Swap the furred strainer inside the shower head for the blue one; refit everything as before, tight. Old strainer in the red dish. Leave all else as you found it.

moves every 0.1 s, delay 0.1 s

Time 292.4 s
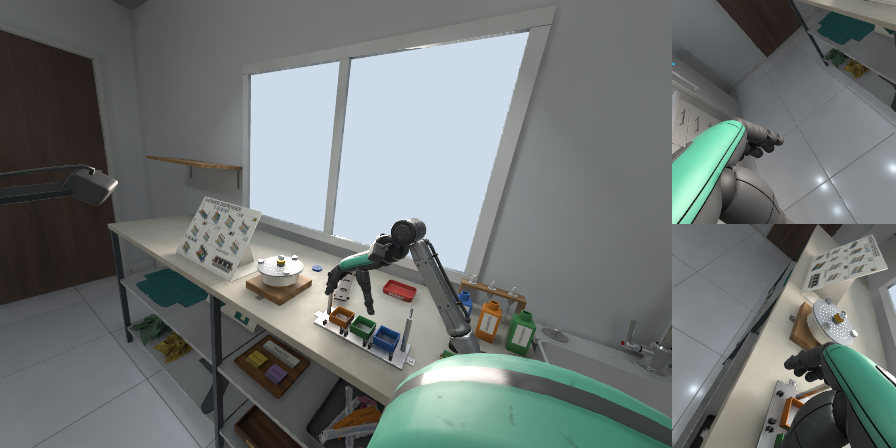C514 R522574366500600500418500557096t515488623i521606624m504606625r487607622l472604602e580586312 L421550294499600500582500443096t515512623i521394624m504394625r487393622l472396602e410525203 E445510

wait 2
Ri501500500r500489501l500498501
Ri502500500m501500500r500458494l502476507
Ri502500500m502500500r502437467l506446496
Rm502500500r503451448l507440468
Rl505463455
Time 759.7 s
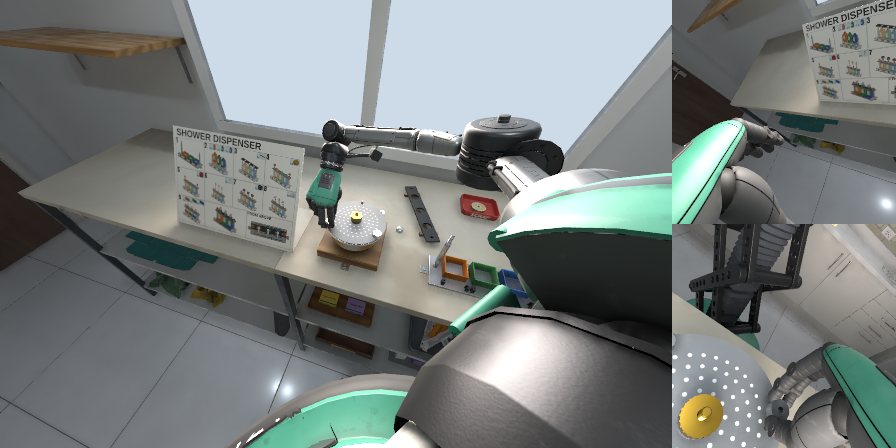C546 R503607357500600500465500406012t516531624i525557626m507560626r490543556l478542551e569541330 L415538280499600500553500415096t515512623i521394624m504394625r487393622l472396602e385528197 E468545

R502501502501556501500
R502501502500558501500e548491478
R502501502500557501500
R502501502500555501500
R502501502501550501500
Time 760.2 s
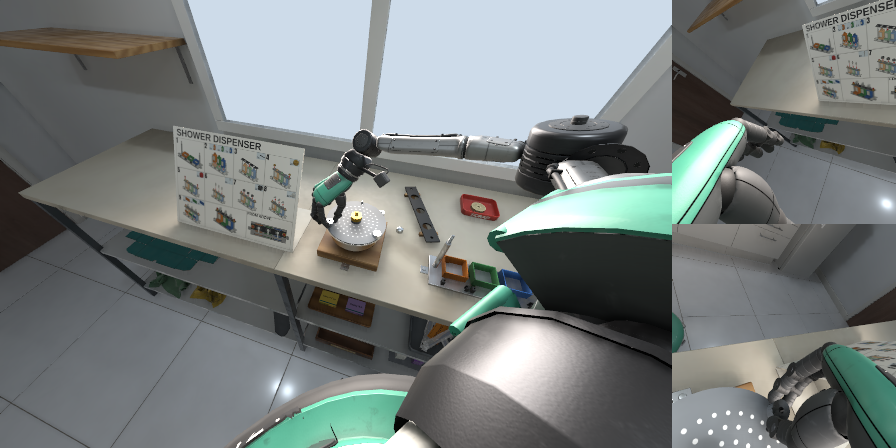C546 R503607356501600500405501469012t515531624i525556626m507560626r490543556l478542551e590538321 L415538280499600500553500415096t515512623i521394624m504394625r487393622l472396602e384528197 E468545

R502500501500545501500
R501500501500541501500
R501500500500539500500
R502500500500539500500
R501500500500542500500
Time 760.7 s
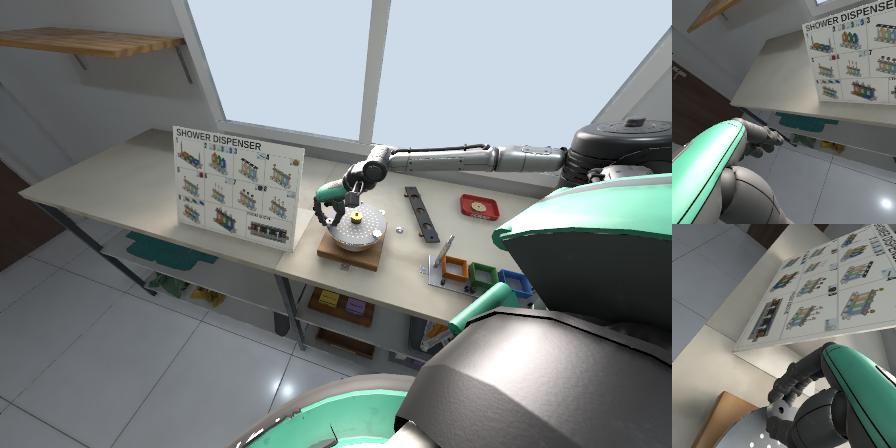C546 R502608356500600499410501544012t515531624i525556626m507560626r490543556l478542551e599536315 L415539280499600500553500415096t515512623i521394624m504394625r487393622l472396602e385528196 E468545

R501500500500546500500
R501500500500551500500
R501500500500555500500
R501500500500558499500
R501500500500558499500t503521493m498484492e453511524
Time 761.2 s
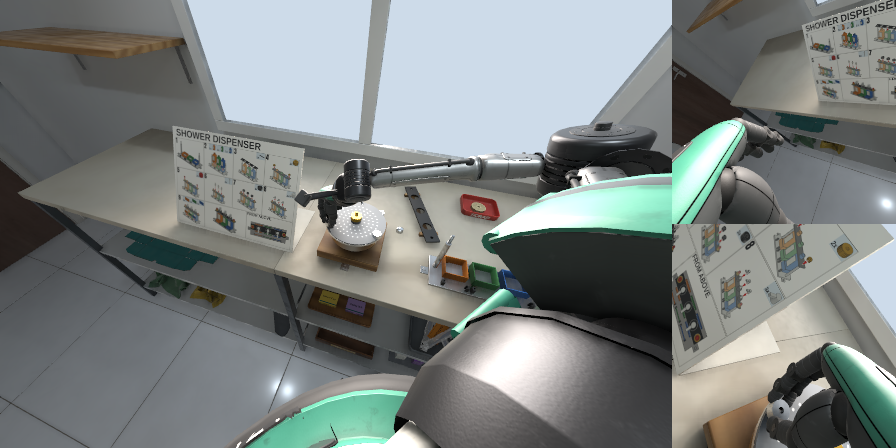C546 R502608357499600499471501596012t514531624i525556626m507560626r490543556l478542551e593540319 L415538280499600500553500415096t515512623i521394624m504394625r487393622l472396602e384528196 E468545

R501500500500558499500
R501500500500558499500e450508518
R501500499500558499500
R500500499500552499500
R500500499500533499500
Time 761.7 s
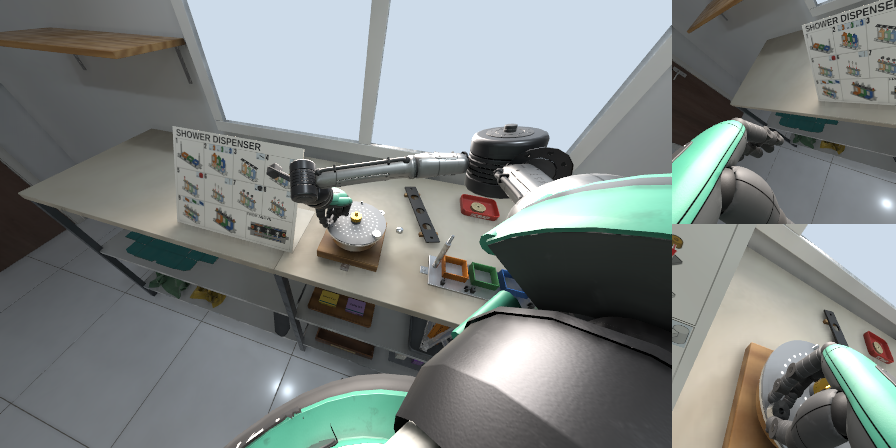C546 R502608357499600500565501576012t515531625i524556626m506559625r490543556l478542551e570545328 L415539280499600500553500415096t515512623i521394624m504394625r487393622l472396602e384528196 E468545

hold
hold
Rt503521493m499486494
R500500499500499500500t501510497i499495498m500493497
R500500500500496500500t499500500i500501500m501500500
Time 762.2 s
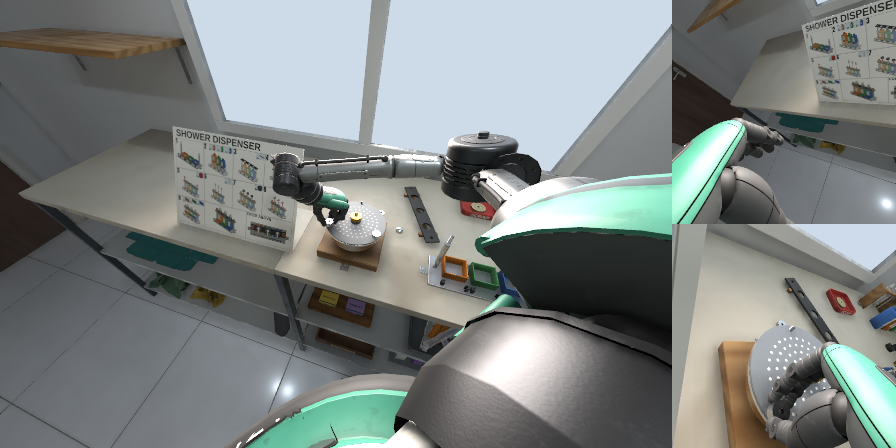C546 R502608357500600500584500555012t515531625i524556626m506559625r490543556l478542551e564548329 L415539280499600500553500415096t515512623i521394624m504394625r487393622l472396602e384528196 E468545

R500500500499489500500t500499500m500501500
R500500500499480500500t500499500i500501500m500502500
R500500499500466500500t500498500i500502500m499502500e524488497
R500500499500453500500t500497500i500503500m500503500
R501499498500445500500t500492499i499512499m500508499r500498503l500500502
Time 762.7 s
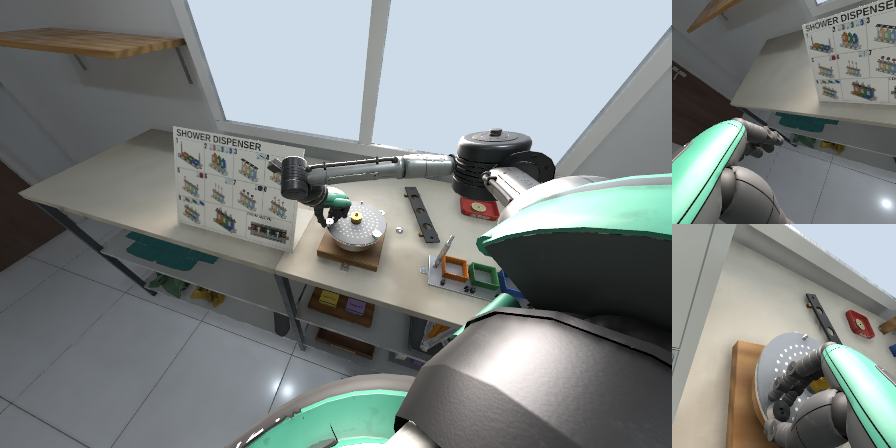C546 R502608357500600500565500576017t515528625i525558626m506562626r490543556l478542551e570545329 L415539280499600500553500415096t515512623i521394624m504394625r487393622l472396602e384528196 E468545

R501499498500444500500t500494499r500498506l501498505
R501499498500444500500t500498500m500505500r500498506l501497504
R500499499500444501500i500503500r500500502l501498504
R501499500500445501500r500500502l500500503
R501500500500447501500r500500502e526488482
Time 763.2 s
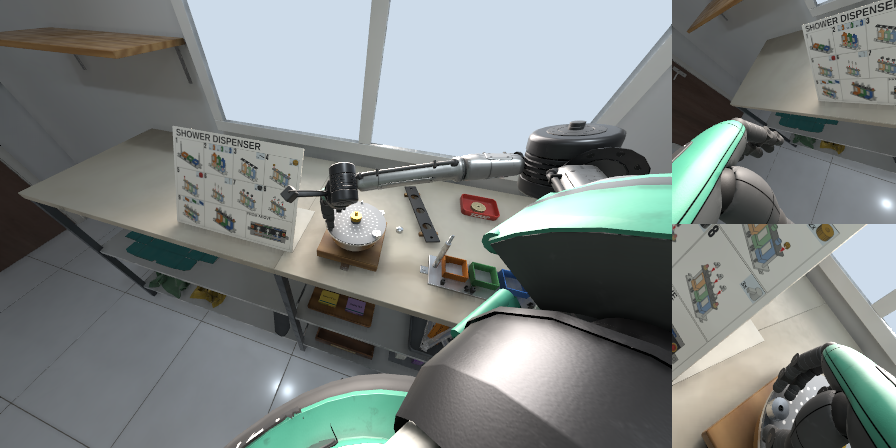C546 R502608357501600499475501597033t515522624i524570625m506570625r490540562l479539556e591540320 L415538280499600500553500415096t515512623i521394624m504394625r487393622l472396602e384528197 E468545

R501500500500452501500r500499503l500500502
R501499501500457501500r500500502
R502499502500460501500r500500502
R501499503500461501500
R501499502500461500500l501500501
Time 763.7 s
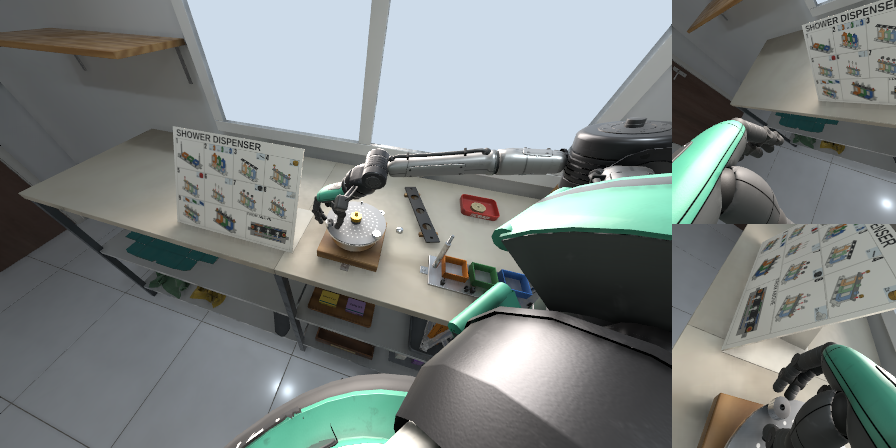C546 R503608356501600500412501548033t515523625i524570625m506570625r490540565l478539559e599536315 L415539280499600500553500415096t515512623i521394624m504394625r487393622l472396602e384528196 E468545

R500500501500458500500
R500500500500455500500
R500500500500450500500
R500500500500446500500
R500500500499444500500e458506522
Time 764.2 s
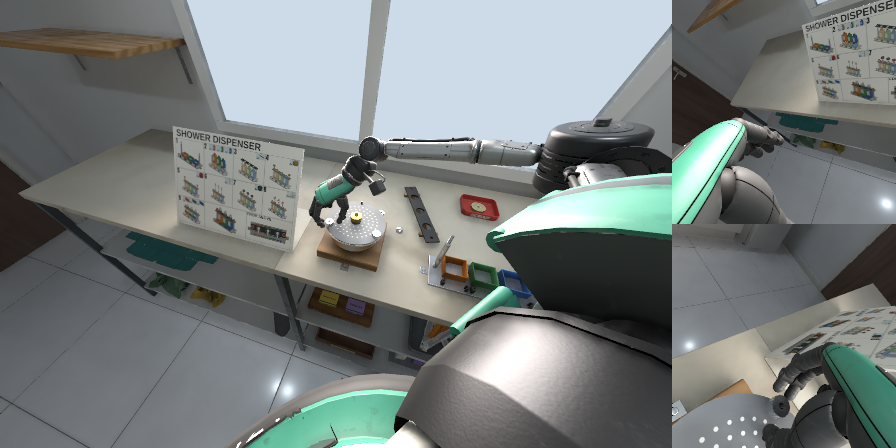C546 R503608357501600500403501475033t515523625i524570625m506570625r490540566l479539560e592539320 L415539280499600500553500415096t515512623i521394624m504394625r487393622l472396602e384528196 E468545

R499500500499443499500
R499499501500443499500
R499499500500448499500
R501499500500467499500
R501499500
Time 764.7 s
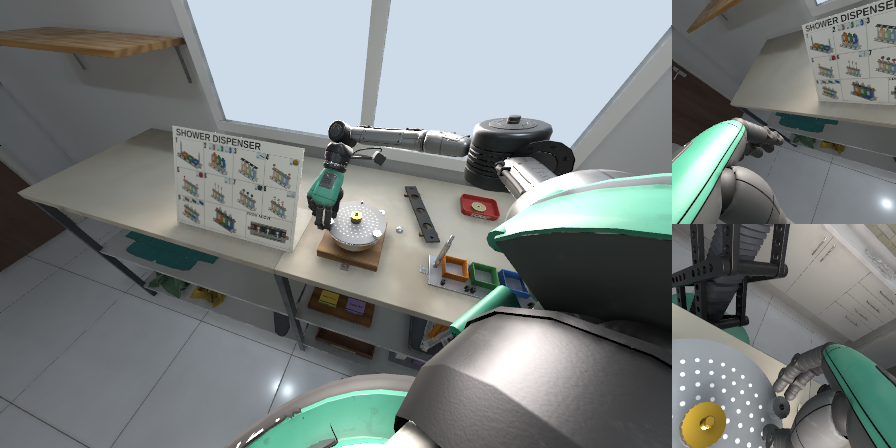C546 R503608357499600500465499406033t515523625i524570625m506570625r490540566l479539560e570542329 L415538280499600500553500415096t515512623i521394624m504394625r487393622l472396602e384528196 E468545

R502500500501498499500
R501500500
Rt500501500m500499500
Rt500506500i500496500m500495500
Rm500495500
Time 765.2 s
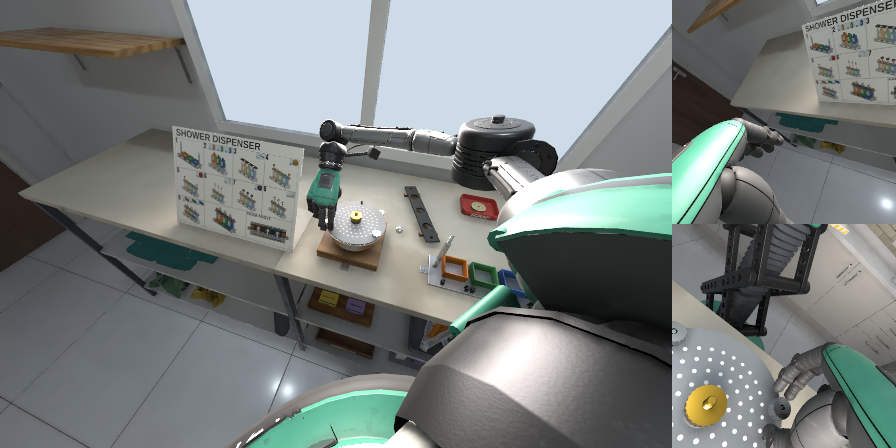C546 R503607357500600500476500403032t515523625i524570625m506570625r490540566l479539560e566542330 L415538280499600500553500415096t515512623i521394624m504394625r487393622l472396602e384528197 E468545

Rt500505500i500496500m500495500
Rt500505500i500496500m500495500
Rt500505500i500496500m500497500
Rt500505499i500496500m500500499
Rt500505500i500496500
